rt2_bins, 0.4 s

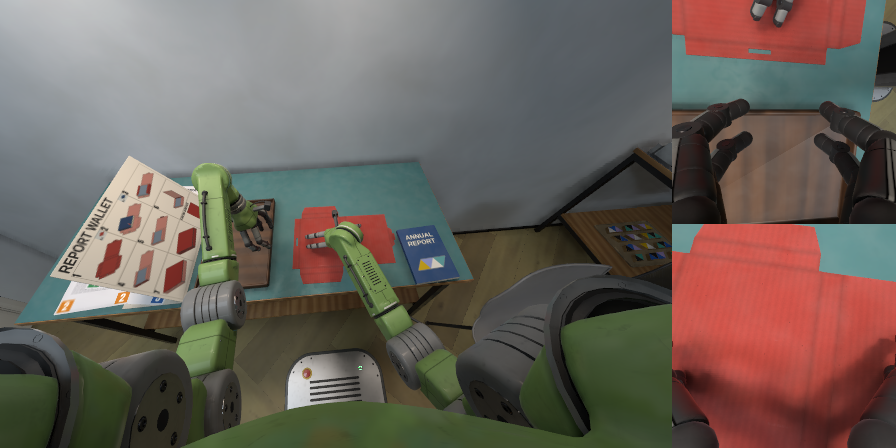R 560 -39 8, 56 9 -82, 16 -99 0, 126, tips 18 -101 127, 18 102 129, -18 102 128, -18 -103 128. L 518 198 106, -9 -26 -96, -100 0 9, 66, tips 18 41 147, 18 -41 147, -18 -41 147, -18 40 146. Base. Head -5 55. Camera 104 -6 742, 57 -5 -82, -9 -100 0

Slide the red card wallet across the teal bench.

0 84 130 128 127 135 129 0 128 128 128 128 128 128 128 128 128 128 129 128 128 128 128 128 128 128 121 128 128 128 128 128 128 128 128 128 128 128 128 128 128 128 128 128
